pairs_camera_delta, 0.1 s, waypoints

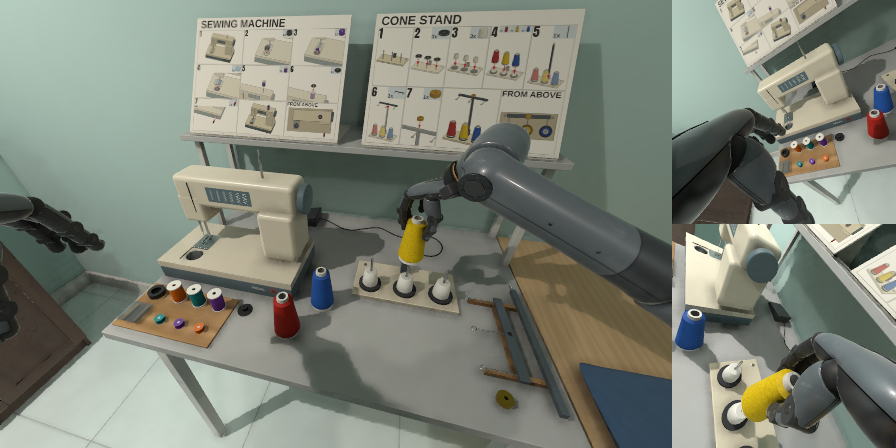R 176 10 565, 1 83 56, -52 -47 71, 35, tips 17 20 123, 26 73 125, 6 71 124, -13 42 57. L -315 59 286, 4 79 61, 13 60 -79, 96, tips 17 13 122, 29 -106 123, 6 -107 125, -18 -107 121. Base. Head -3 34. Camera 528, 0 -83 -56

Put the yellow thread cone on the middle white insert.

R: position x=+1 y=+18 z=+8 rotation rx=+0.1 ry=-0.3 rz=-0.3 grip=-14 thumb thumb_x=+2 thumb_y=+20 thumb_z=-5 index index_x=-1 index_y=-11 index_z=-2 middle middle_x=+0 middle_y=-9 middle_z=-3 ring ring_x=+0 ring_y=-1 ring_z=+1 | L: position x=-1 y=+0 z=+0 rotation rx=+0.0 ry=-0.2 rz=-0.2 | base forward=+0 left=+0 turn_left=+0.0 | head pan=-0.2 tilt=+0.1
